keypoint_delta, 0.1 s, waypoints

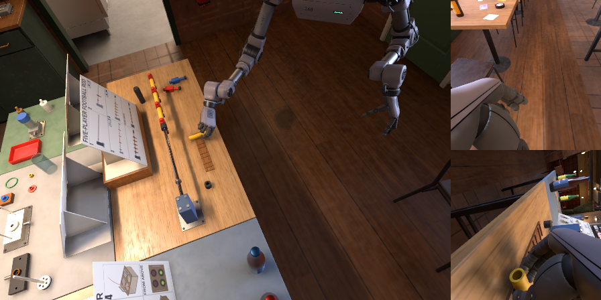R -226 1000 799, -59 78 -20, 32 0 -95, 19, tips 15 29 124, 22 63 125, 5 62 126, -11 40 66, -27 38 59. L 570 958 750, -50 86 -8, -65 -31 70, 96, tips 15 12 123, 26 -105 124, 5 -106 125, -16 -106 122, -40 -102 103. Base. Camera 1873, -9 82 56, 99 11 0

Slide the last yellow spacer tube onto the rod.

R500500500506500483494501517t502513496i500494498m500495497r500500498l500500497 L500500500t500500500i500500500m500500500 B499500500
